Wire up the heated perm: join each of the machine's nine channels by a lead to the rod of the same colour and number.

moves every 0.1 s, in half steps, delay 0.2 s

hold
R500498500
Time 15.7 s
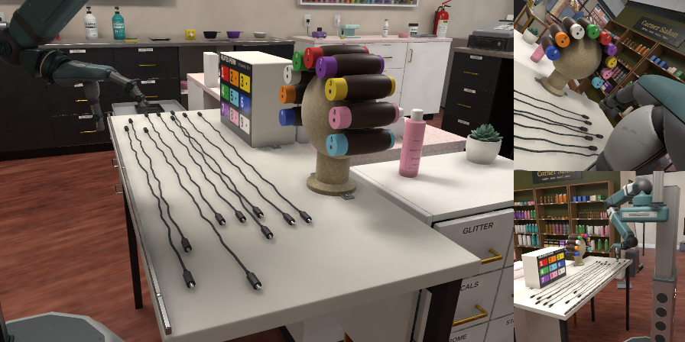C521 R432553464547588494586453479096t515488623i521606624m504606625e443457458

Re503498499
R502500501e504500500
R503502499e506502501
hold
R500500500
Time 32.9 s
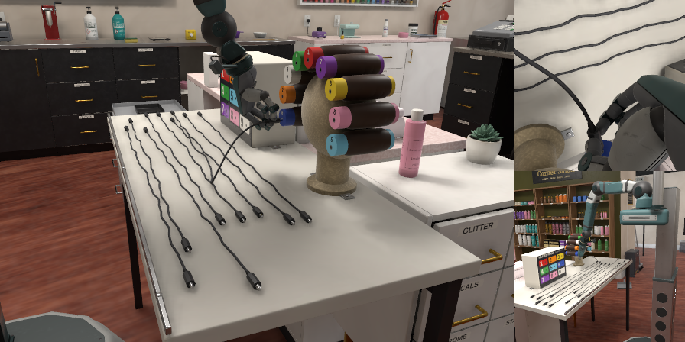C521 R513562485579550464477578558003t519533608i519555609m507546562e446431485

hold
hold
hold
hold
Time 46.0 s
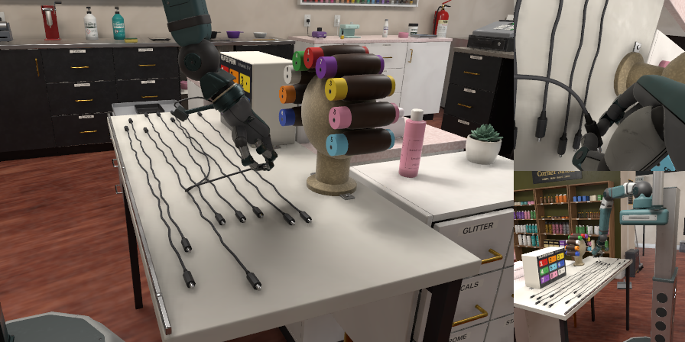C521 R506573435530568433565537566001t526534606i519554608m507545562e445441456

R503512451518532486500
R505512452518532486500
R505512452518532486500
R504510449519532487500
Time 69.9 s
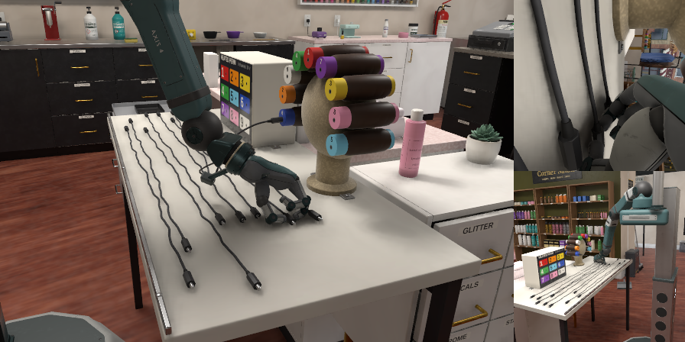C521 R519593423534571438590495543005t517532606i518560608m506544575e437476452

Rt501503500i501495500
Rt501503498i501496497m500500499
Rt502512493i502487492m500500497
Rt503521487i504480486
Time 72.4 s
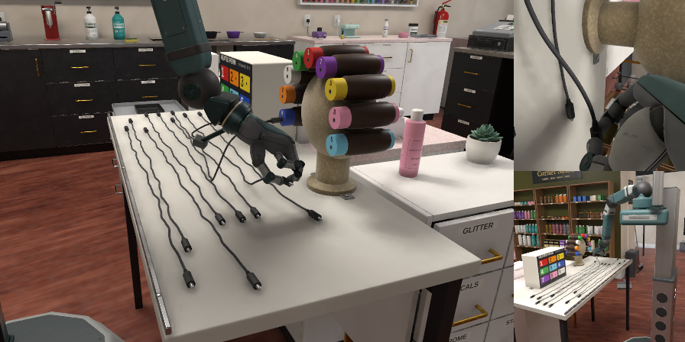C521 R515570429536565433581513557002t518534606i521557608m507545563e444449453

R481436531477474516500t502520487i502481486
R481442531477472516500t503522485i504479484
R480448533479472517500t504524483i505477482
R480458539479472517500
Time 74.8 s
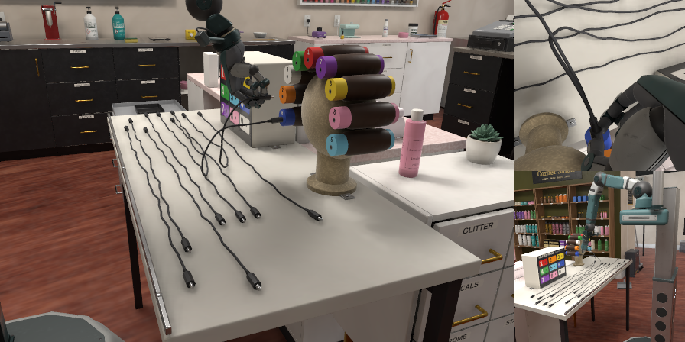C521 R510548481581547466475581554002t517534606i518557609m507545562e443417483

R505500503500500500500
hold
hold
R499500506501498498500
R499500511
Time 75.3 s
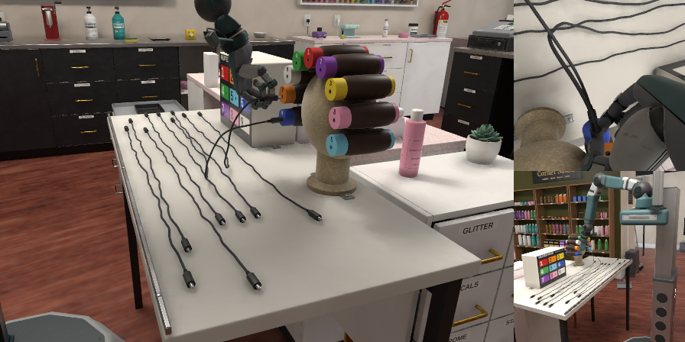C521 R511549482582547467475581554002t517534606i518557609m507545562e443418483

R499500513499496497500
R498500508
R502500505
R506500505
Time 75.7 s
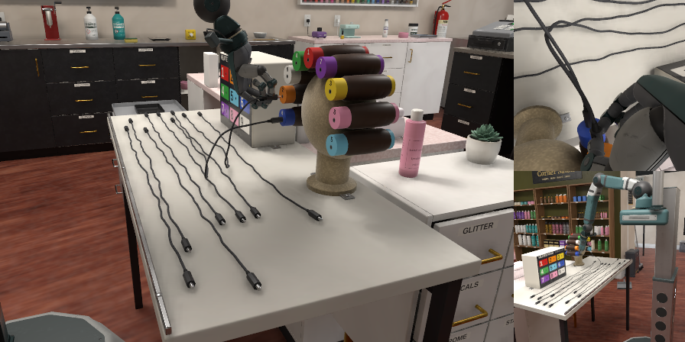C521 R511548484583546468475581553002t517534606i518557609m507545562e443418484

R509500504
R509500504
R509500504501500498500
R511498505t502513493i503487492
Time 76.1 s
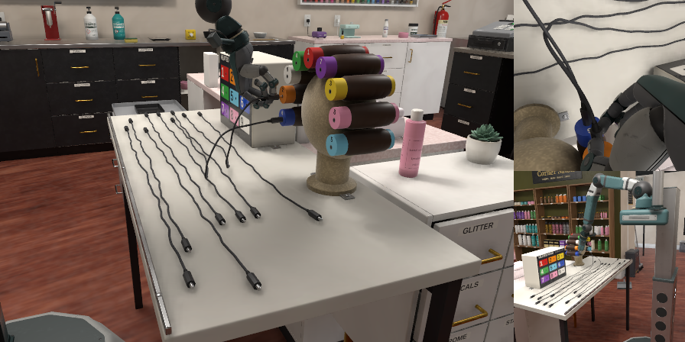C521 R512549485583546469475581553002t517534606i518557609m507545562e443419484

R510498502501502498500t501516491i503485490
R510498502t501518489i504483488
Rt501520487i504481486
Rt501523485i505479484
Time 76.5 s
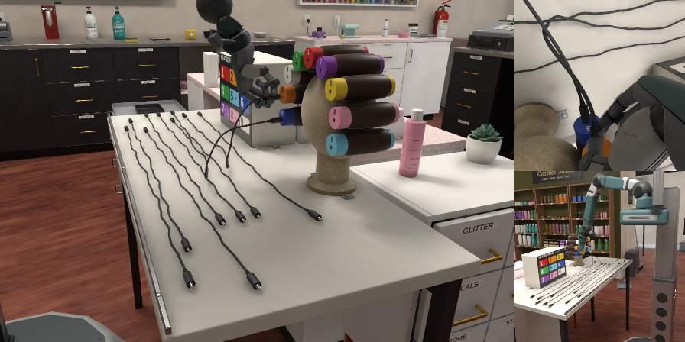C521 R513549485583546468476581554002t519534606i519557608m507545562e443419485

Rt501525483i505478482
Ri505478483
R506500501497498501500
R506500501497494501500
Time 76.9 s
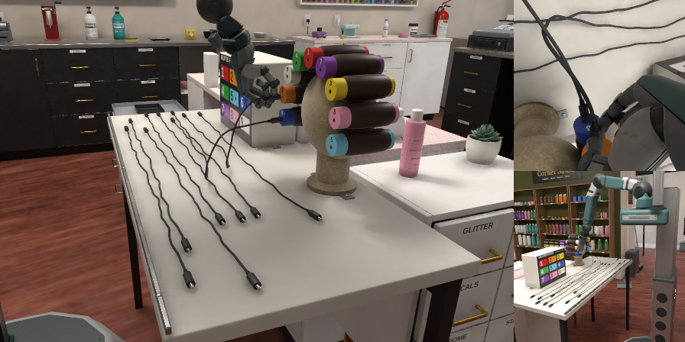C521 R513548485583546468476581554002t519534607i519557608m507545562e443419485

R508498502495494502500
R508498502496494503500
R510498502497496501500
hold
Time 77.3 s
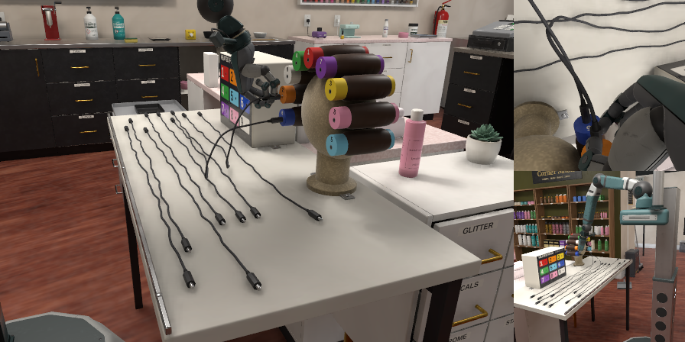C521 R513548485583546470473582551002t519534607i518557608m507545562e443419485

R512500503
hold
hold
hold
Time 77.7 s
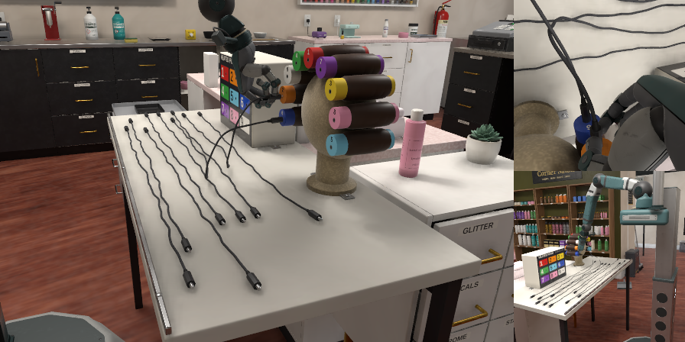C521 R513548485584546471472582550002t520534607i518557608m507545562e443419485

R512500503
R514498502498498499500
R516498503
R518498504497498501500
R520498505
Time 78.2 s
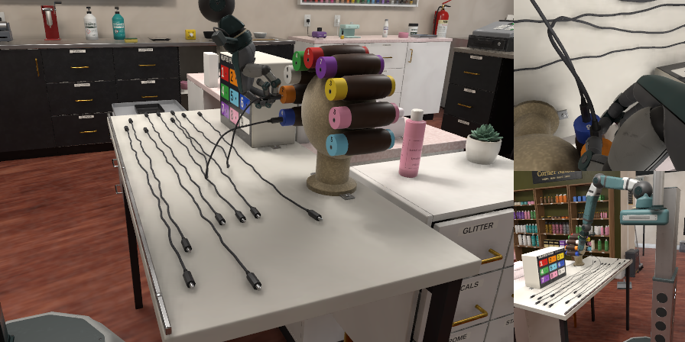C521 R514548485584546471472582550002t520534607i518557608m507545562e443419485

R522498506
R523498507
R523498507
hold
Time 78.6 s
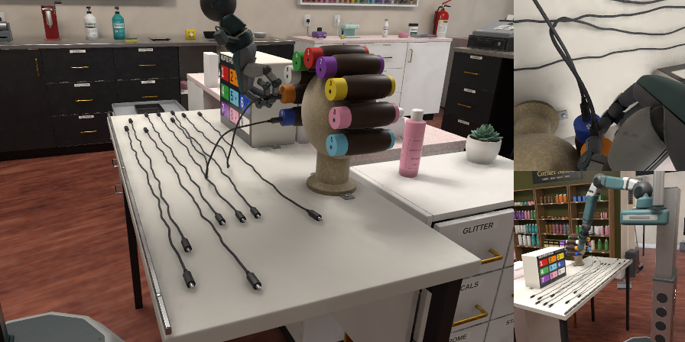C521 R514548486583547471471582549002t520534607i518557608m507545562e443419485

hold
hold
hold
hold
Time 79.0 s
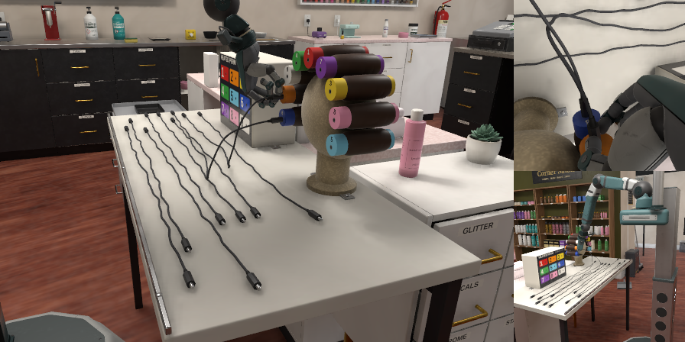C521 R516548486584547471471582549002t520534607i518557608m507545562e443420485

R506500501
R504502502t501520488i504482488
Rt500507497i501493497
R504502502500500500500t500499500i500501500
Rt500497500i500503500
Rt500494501i499506500
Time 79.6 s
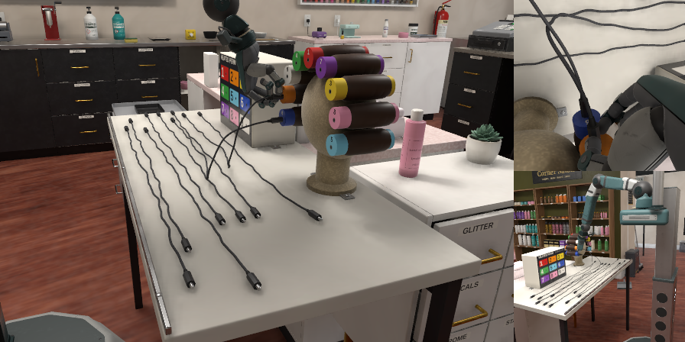C521 R516548486584547471471582549003t520533607i519557608m507545562e443420485

Rt499493501i499509500m500499505
Rt498496499i499506500m500499506
Rt498500499m500501507
Rt498502499m500500506
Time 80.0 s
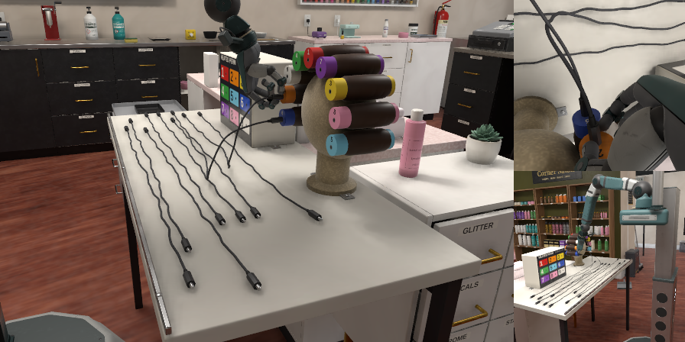C521 R516549486584547471471582549012t520527607i518565608m507544566e443420485

R496494505500498500500t498502499m500500505
R491490509m500499504
R482482514500496500500
R474476512
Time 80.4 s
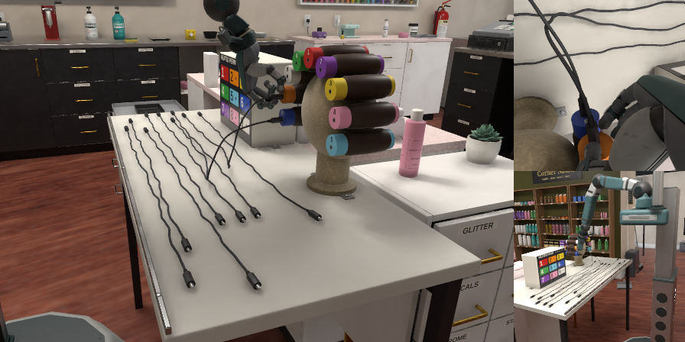C521 R515547488584546472471582549011t517529606i517565608m507544573e443419485

R457462506500498500500
R442450497t500500501
R432436486504506497500
R431430477508514497500t500498500i500502500
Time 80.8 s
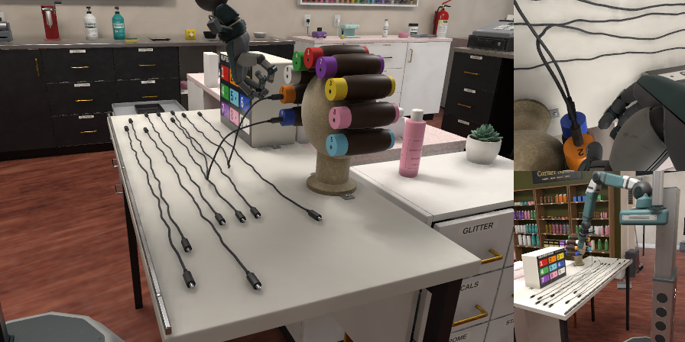C521 R507540489585546474470582548010t517529606i517565608m507543574e440409486

R447436473513524495500t500498500
R466448473516530494500i500501500
R485474471519532493500
R498496466519532493500
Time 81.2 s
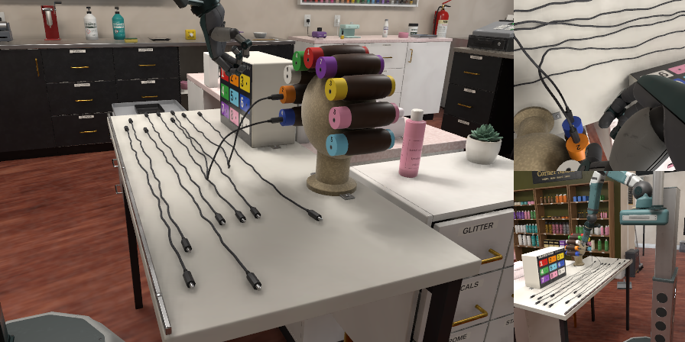C521 R495526483581546464483578561013t517527606i517567608m507544574e432395484

R511516459519534493500
R517526455519534493500
R519536454517534492500
R519540454517532492500
